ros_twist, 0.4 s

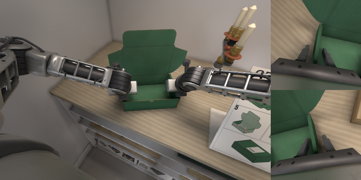R 550 34 37, 49 26 -83, 47 -88 -1, 45. L 441 236 37, 49 25 -83, 46 -89 1, 45. Base. Head 24 48. Camera 113 32 475, 61 27 -74, 41 -91 0

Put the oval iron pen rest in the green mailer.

right_twist: {linear: {x: -0.061, y: -0.037, z: 0.206}, angular: {x: -0.12, y: 0.52, z: 0.00}}
right_gripper: {position: 0.054}
left_twist: {linear: {x: -0.044, y: -0.031, z: 0.180}, angular: {x: -0.34, y: 0.39, z: -0.11}}
left_gripper: {position: 0.051}
cmd_vel: {linear: {x: 0.000, y: 0.000}, angular: {z: 0.000}}
head: {pan: 0.00, tilt: 0.00}
